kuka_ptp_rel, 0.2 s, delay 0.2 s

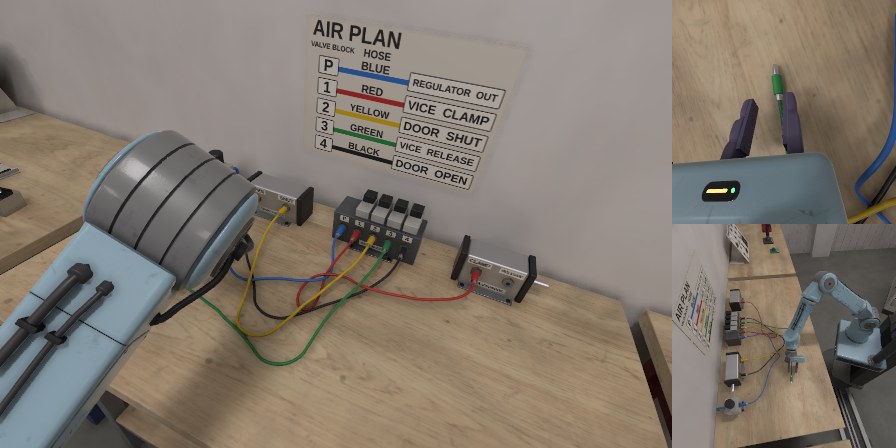R joints -8 50 38 106 -120 -27 -115, 442 427 57, -19 74 -65, 97 25 0, 31. Torso joints 480. Base. Camera 326 -166 571, 56 57 -60, 76 -65 8

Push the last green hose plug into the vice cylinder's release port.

PTP_REL {A1 -0.63, A2 2.08, A3 0.54, A4 -0.50, A5 0.28, A6 2.04, A7 -2.09}
GRIP(27.1)
